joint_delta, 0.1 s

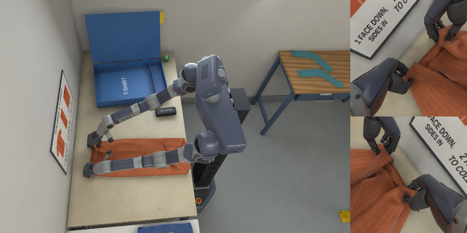R joints 7 43 -38 41 28 -43 -4, 652 -92 816, -2 -1 -100, 93 36 -2, 2, tips 17 45 120, 21 61 125, 4 63 124, -13 60 122, -28 62 109. L joints -17 45 26 35 1 -43 -31, 669 79 818, 2 -1 -100, -92 40 -2, 3, tips 17 -43 121, 20 -61 125, 4 -62 124, -12 -60 122, -28 -61 109. Torso joints 677. Base. Camera 407 729 2462, -15 -52 -84, -99 13 10

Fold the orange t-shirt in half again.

R499501500497500501500498t501517492i500486495m501494498r500498500l500499500 L501499500498499500500497t501482492i500515495m500505498r500502500l500502500 B500500500
